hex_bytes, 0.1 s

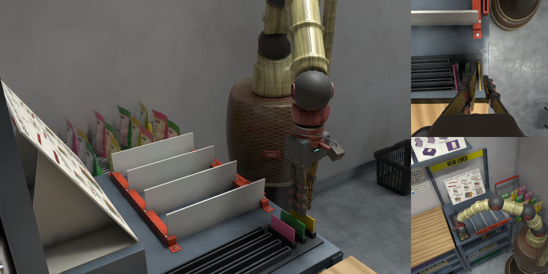R 214 518 774, 0 100 0, 83 0 55, 17. Base. Camera 600, -1 40 92, 100 3 0

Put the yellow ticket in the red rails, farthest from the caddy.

7FE801868800800800DF0800800800
